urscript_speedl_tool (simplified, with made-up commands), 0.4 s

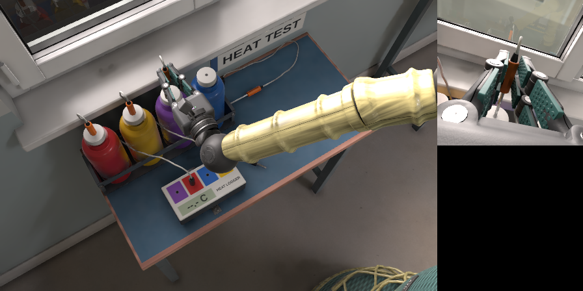R -120 851 551, -53 0 85, 85 -1 53, 16. Base. Camera 1195, 0 92 40, 100 0 0

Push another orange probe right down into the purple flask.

speedl(in_tool([-0.113, -0.001, 0.000, 0.00, 0.00, 0.02]), a=5)
rq_move(255)
set_base([0.000, 0.000, 0.000])
